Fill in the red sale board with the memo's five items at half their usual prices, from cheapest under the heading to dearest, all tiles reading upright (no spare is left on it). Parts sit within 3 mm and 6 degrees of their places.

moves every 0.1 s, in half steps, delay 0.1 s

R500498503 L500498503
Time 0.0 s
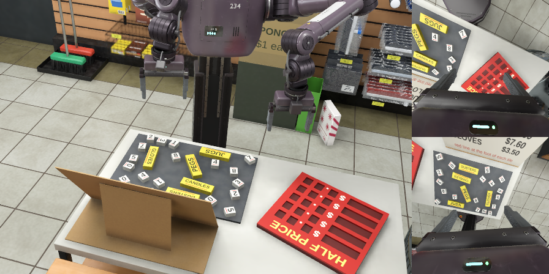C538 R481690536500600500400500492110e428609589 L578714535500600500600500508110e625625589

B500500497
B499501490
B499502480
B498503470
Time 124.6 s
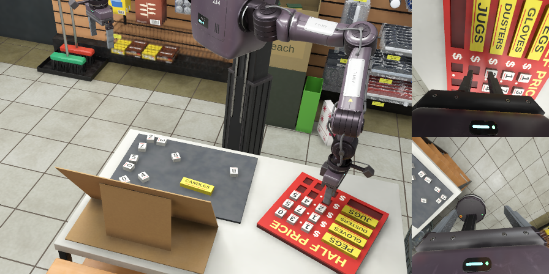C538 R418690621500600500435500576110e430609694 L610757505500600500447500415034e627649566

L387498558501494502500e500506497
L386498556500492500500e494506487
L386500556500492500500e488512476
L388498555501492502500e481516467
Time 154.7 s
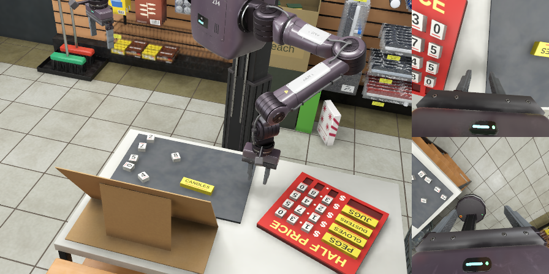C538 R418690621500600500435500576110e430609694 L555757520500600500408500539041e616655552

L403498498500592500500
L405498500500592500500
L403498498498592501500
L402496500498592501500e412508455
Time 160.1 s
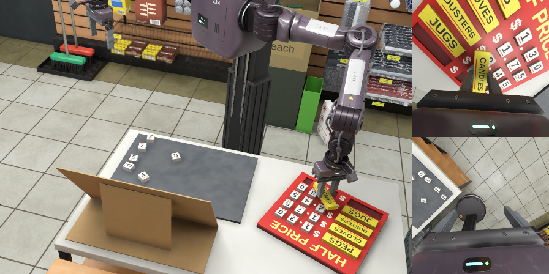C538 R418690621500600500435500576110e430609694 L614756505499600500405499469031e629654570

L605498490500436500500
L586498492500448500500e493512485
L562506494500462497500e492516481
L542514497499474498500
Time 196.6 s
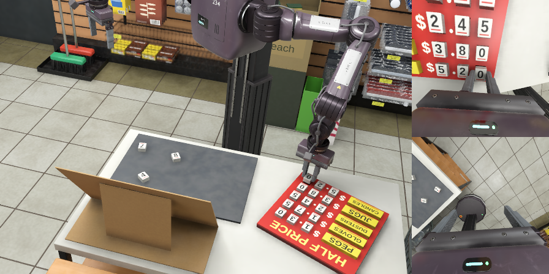C538 R418690621500600500435500576110e430610694 L603761531500600500419500558025e635654586

L501506504
L501508502
L501508502
L500506503
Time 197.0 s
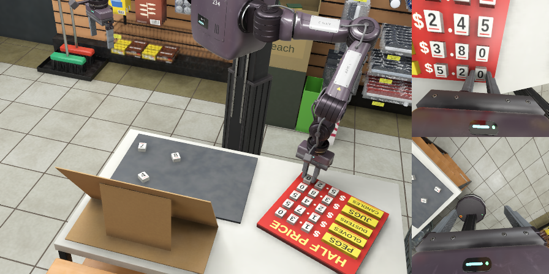C538 R418690621500600500435500576110e430610694 L603763531500600500419500558025e635654586

L500506503
hold
hold
hold
L500500503500500500510
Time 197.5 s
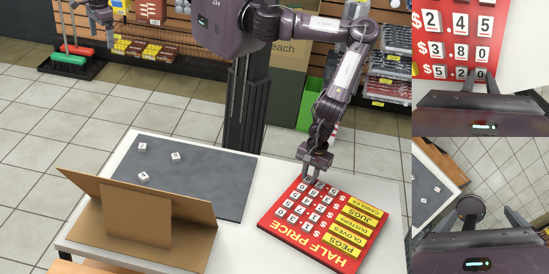C538 R418690621500600500435500576110e430609694 L603764531500600500419500558025e635654585

L500500503500500500506
hold
hold
L501496502
L501484502
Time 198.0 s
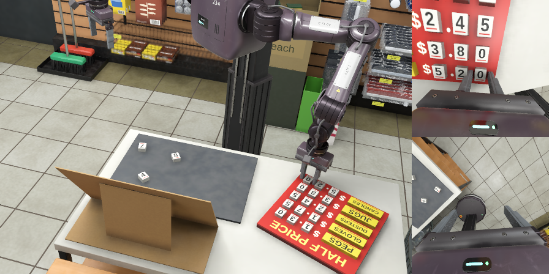C538 R418690621500600500435500576110e430610694 L603764531500600500419500558035e634654585

L500468503500500500540e504494515
Re497496497 L495450504500500500540e504494517
L487436503500500500540e504488517
L471432506500500500540e498476501
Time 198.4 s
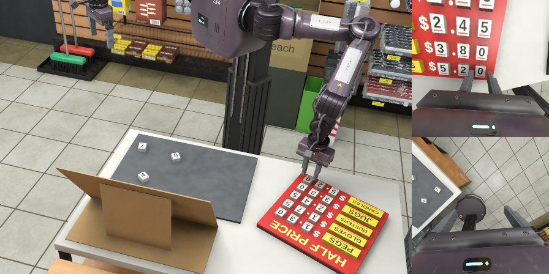C538 R418690621500600500435500576110e430609694 L602758531499600500419500558031e635653588

L448434506500500500540e492456481
L424444508502500499540e487456459
L404454508502500499540e481466441
L394464509500500500539e475470431
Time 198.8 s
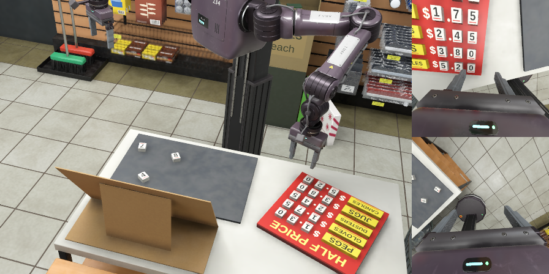C538 R418690621500600500435500576110e430609694 L589742532500600500419500558071e633644581

L394474512e464474421
L407482509e465492425
L422488509e470504437
L447492507e476506455
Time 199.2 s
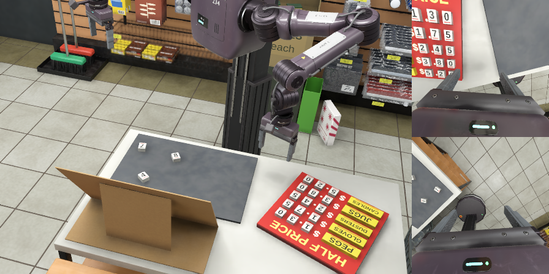C538 R418690621500600500435500576110e430609694 L569738534500600500419500558101e627641569

L471496506
L488498504
hold
hold
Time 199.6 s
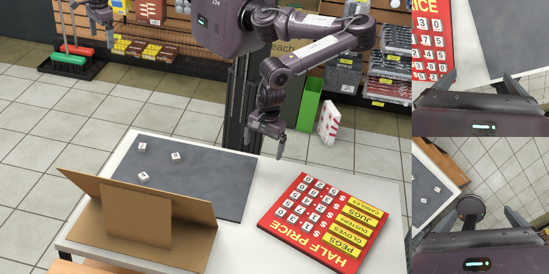C538 R418690621500600500435500576110e430609694 L561737534500600500419500558110e623642563

hold
hold
hold
hold
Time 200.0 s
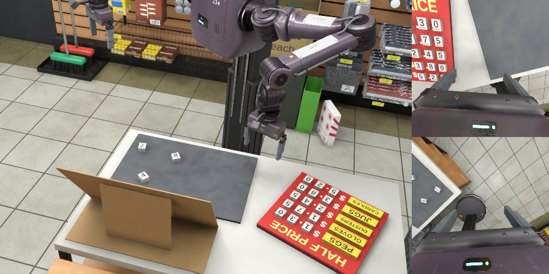C538 R418690621500600500435500576110e430609694 L561737534500600500419500558110e623642562

hold
hold
hold
hold
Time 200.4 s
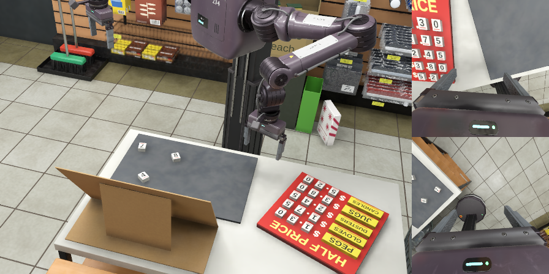C538 R418690621500600500435500576110e430609694 L561737534500600500419500558110e623642563

done
